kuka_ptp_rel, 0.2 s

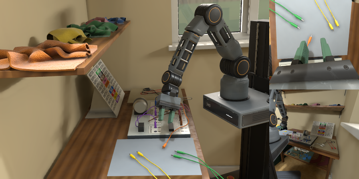R joints -4 26 124 88 25 21, 508 111 146, 42 45 -79, 91 -23 35, 34. Torso joints 498. Base. Camera 1025 1191 676, -32 -90 -31, -93 35 -6

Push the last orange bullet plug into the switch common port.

PTP_REL {A1 0.46, A2 2.23, A3 0.17, A4 8.78, A5 3.39, A6 -2.13}
